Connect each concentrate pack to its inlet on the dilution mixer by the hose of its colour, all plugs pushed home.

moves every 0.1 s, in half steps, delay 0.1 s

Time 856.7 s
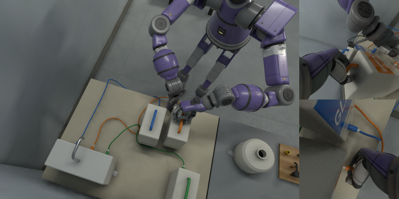C566 R555753340567557452447581523002t515535606i518558607m506545563r490543556e519676424 L546710320474583451595514473020t512469622i522432624m506435623r490460563e653687342

R497500485 Lt503500501i502501501m500498501
R495500485502498500500 L505536495t503503501r500500497
Lt503504501i502500501m500498501r500499498
R497498485500500500500 Lt503505501m500498501r500499499
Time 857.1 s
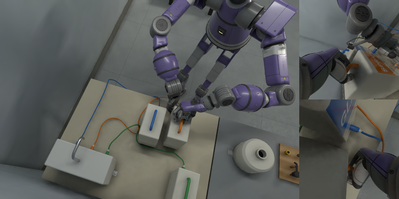C566 R555753340567558454447581524001t514535605i518558607m506545563r490543556e520676424 L546710320473583451595515473020t512468622i522432624m506433624r490459559e653687342

Lt503506501i502499501r500499501
Lr500500502
R497500487t507521488i505477485 Lt503506502m500499500r500500503
R498500491t503507497i502491496 L504534493t503506502r500501503
R499500496500500500500t500499500i500499500 L504532493
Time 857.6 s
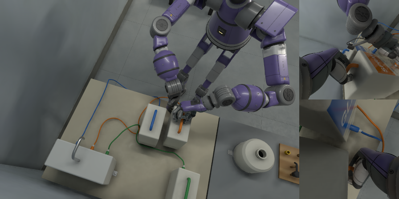C566 R555753340567558453447581524002t514535606i519558608m506545563r490543556e520676424 L546710320473583451595515473021t512468622i522432624m506431625r490459562e653687342

Ri500501500
R499502494t499498499i499501499 Li502498501r500500501
Rt500498500i500501499 L506532493
Rt500494501i499505499m500499502r500499502
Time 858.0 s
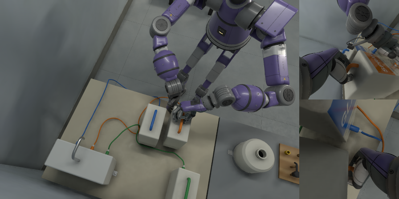C566 R555753340567558453447581524006t513533605i518561608m506545563r490543556e520676424 L546710320474583451595514473021t513468622i522432624m506431625r490459564e653687342

R500502502500496500500t502493501i499506500m500499505r500499505
R500502508500492500500t503496500m500500506r500499505
R501500515498488500500t503499500i500501500m500500506r500499506 Lt502507502
R502498519498486500500m500500505r500499505 Lm500499500
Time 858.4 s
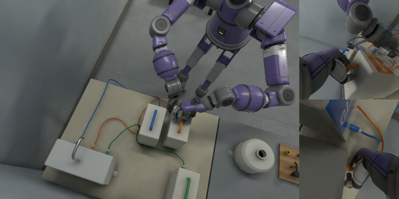C566 R555752342569557456446581521014t516527606i517567608m506545569r490541561e519676425 L546710320474583451595514473021t513468622i522432624m506431625r490459564e653687342

R502498517498486502500i500499500m500499505r500499504
R501500513498490502500r500499503
hold
Rt501500500
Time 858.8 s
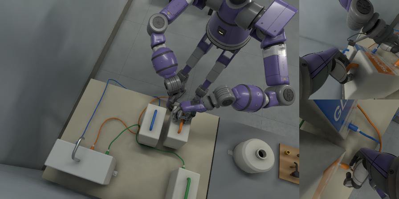C566 R556752345572557460444581515012t517528606i517566608m506544574r490540566e516676427 L546710320474583451595514473022t513468622i522432624m506430625r490459564e653687342

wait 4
R499504496
hold
hold
R498502498
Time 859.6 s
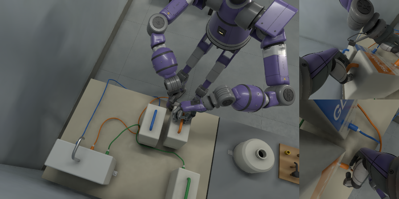C566 R556752345572557460444581515012t518528606i517566608m506544574r490540566e517676427 L546710320474583451595514473022t513468622i522432624m506430625r490459564e653687342

hold
Rt500503500i500497500 Lt503502501i501502501m500505499r500500501
R495502497t500505500i501495500e498494498 Lt504488497i501509499m500512497r500500499
R492504498e498494500 Lt506472488i500517496m499519493r500500497
Ri501495500 Lt508461479i499524492m499521490
Ri500495500 Li499524491r500500497
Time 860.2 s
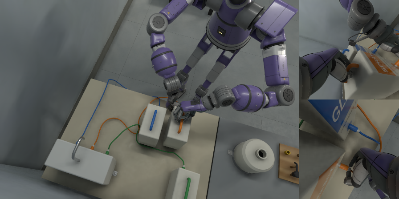C566 R555752345572557460444581515005t518532606i518561608m506544574r490540566e516675427 L546710320473583451595515473003t516458620i522433624m506446620r490459562e653687342

Rt500501500i500495500 Lt504470482i498525492m499511495r500500497
Rt500502500i500495500 Lt504470482i498526491m499511495
Rt500503500i501495500 Lt504469481i498526491m499512494r500499497
Rt500504500i500499500 Li500524491m500513493
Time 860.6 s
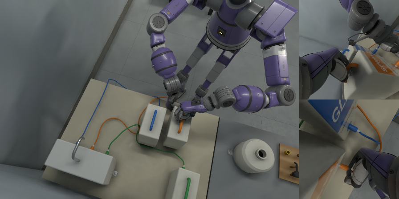C566 R555752345572557460444581515001t518534606i519556608m506544574r490540566e516675427 L546710320472583452595516473000t517456620i520437624m506447621r490459558e654687342

Ri500501500 L503532495
Rt501504498i501494497 L503534495t505469481i500524492m500514493r500499498
R501500496t502513491i503484490m500500498r500500498 L505538497
R503500497502500498500t503522484i505477483m500500497r500500497 L504542499
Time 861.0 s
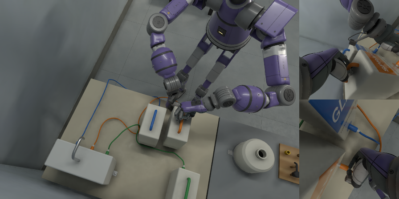C566 R555752345572557460444581515000t518536606i519555608m506544573r490540566e516675427 L546709319471582451595517473000t519457620i523438624m505446622r490458556e654687342

R501500494t504525482i506476481m500500497 L504546499
R500500492502498498500m500500497r500500497 L506548499
Rm500500497r500500497 L506548501
R498500489502498500500t504524483i506477482m500500497 L507548504
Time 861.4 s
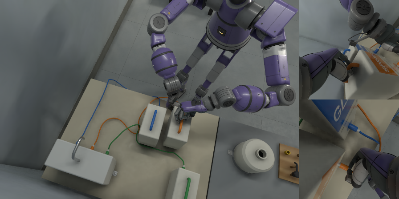C566 R555752345572557462444581516000t518537605i519553607m506544569r490540562e517675426 L546709319470582451595518473000t519457620i523439624m505447622r490458556e654687342

R497500487502498498500m500500497r500500497 L507548506
R496498483 L508548508
R494498480t504524482i506476481m500500497r500501497 L508548510
R495498478502500500500 L508548512
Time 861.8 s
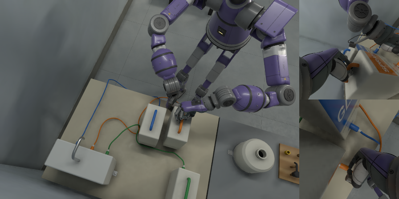C566 R555752345573557463445581517000t517538605i519554607m506544566r490540559e518676426 L546709319471582450595518473000t519457620i523440624m505446623r490458556e655688342

R495496478m500500497r500501498
hold
hold
R496500491m500501499r500501499 L505524505502500492500
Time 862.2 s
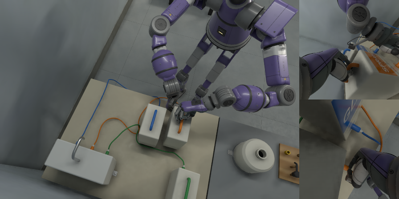C566 R555752344573558464444581518000t517538606i519554607m507544563r490541557e519676424 L546709319471581450595518474000t519457620i523440624m505446623r490458556e655688342

R498502498500500500500 L502502500500500498500
L500498500500500498500
Rt504525482r499501499 Lt503466479i496514494m500515490r500499500
Lt504463477i496512495m500519488
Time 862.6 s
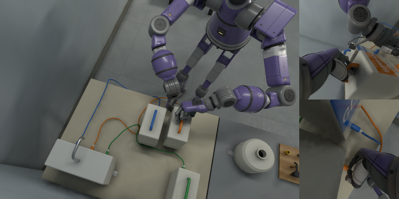C566 R555752344573558464444581519000t517538606i519553607m507545563r490542556e519676425 L546709320469582451594520473000t518457621i524448622m505446623r490457556e655688343

hold
R500500500
Lt505463476i497513494m498520487
hold
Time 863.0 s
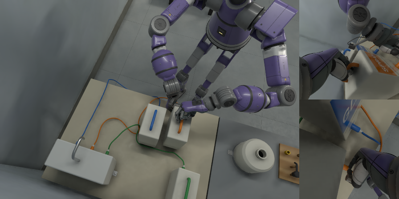C566 R555752344573558464444581519000t517538606i519553607m507545563r489543555e519676425 L546709319470582451595519473000t518457621i524448622m506446623r490457556e655688342

hold
R500500500 Li496512495
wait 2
Lt504463475i497511495
Lt504465476i497510495
Rt504522485i505479484m500500501r500500501 Lt501482491i498504499m499510495
R498502498t502510494i502492493m500499505r501499505 L500502502500500500500t499502500i500498501m500500501
Rt500496500i499508499m500499506r501496507 Lt499503500i501497501m500499500
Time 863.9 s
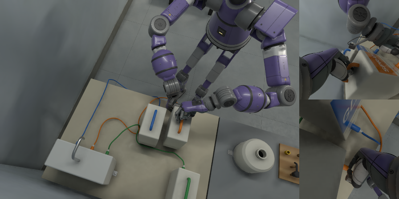C566 R555752344573558464444581519000t517538606i519554607m507545563r489543556e519676425 L546709320470582451594519473000t518458621i524449622m507446624r490457556e655687343

R496502499t500490501i498512500m500499509r501497507 L500502500t500503499i502495500m500498499
R491498504t500489502i498513501r500499506 Lt500503499m500498499
R488492509t501491501i499508501m500500505r500501504 Lt500503500i501494501m500497500
R486482517t500497500i499502500 Lt499511502i502485503m500489501r500502504
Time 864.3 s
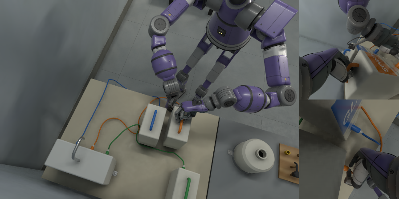C566 R554752344573558464444581518012t517528607i517566608m507543573r490540564e518675426 L546709320470582451594519473002t518462621i525446622m507443624r490457556e656688343

R482474525t500501499i500499500 L500500500t498513503i501480504m499488501r500501505
R481460530 Lt498513503i500479503r500501505
R484448535 Lt498512502i498490501r500501506
R491436537 L502498500t499511502i498501500m500498500
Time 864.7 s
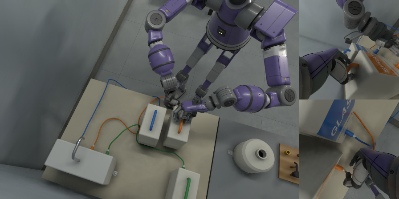C566 R550745350573558464444581518012t517528606i517566608m507543574r490541566e511670432 L546709320470582451594519473028t515471623i525425626m506431625r490458561e655687342

R499426539e470448532 L504494501i499506500r500501504
R506424536e475446529 L505484505t501507502
R507430530e482454525 L508474512t501502501
R507448524e487468520 L511464517t501497500
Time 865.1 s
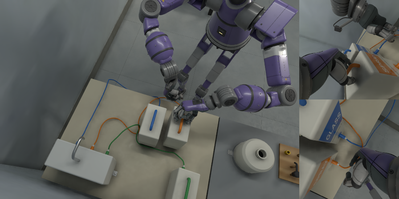C566 R551730357573558464444581518012t517528606i517566608m507543574r490541566e505660439 L547707321470582451595519473036t514481625i524430626m506430625r490459565e656686342

R505462515 L514454520t500495499r500500501
R504480509 L513454524
R502490502 L512456521
L509470516t500499500
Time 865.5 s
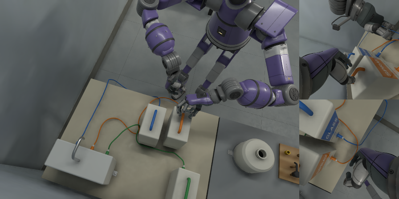C566 R551723360573558464444581519012t517528606i517566608m507543574r490541566e504656441 L550698325470582451594519473032t515477624i524430626m506430625r490459566e657683341

L508476510
L505486507
hold
hold
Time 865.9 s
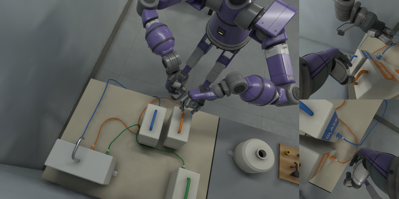C566 R551723360573558464444581518012t517528606i517566608m507543574r490541566e504656441 L551693327470582451595519473031t515476625i524430626m506430625r490459566e658682341

hold
hold
hold
R502498502
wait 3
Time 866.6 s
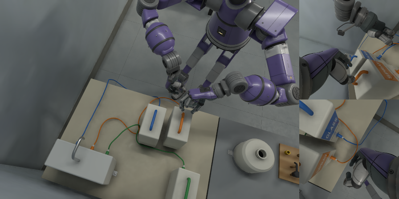C566 R552723360573558464444581518012t517528606i517566608m507543574r490541566e504656441 L551693327470582451594519473031t515476625i524430626m506430625r490459566e658682341

R502494509t500496500i500504500 L505488503t500503500i500497500m500497501
R504486519t499490501i499509500 L512474509t500509500i500491500m500491501
R505476534t498488502i499511500 L523454516t500513500i500488500m500487500
R504470544t498492501i499508500 L530442521
